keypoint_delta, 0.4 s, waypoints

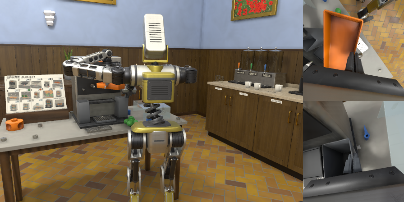R -205 399 1893, -30 85 43, 88 8 46, 3. L -307 234 1634, 0 100 -1, -43 -1 -90, 2. Base. Camera 565, 0 21 98, 100 -2 0

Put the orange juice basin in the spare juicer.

R496499499510502504502500500 L500499500501501504498501496 B500500500
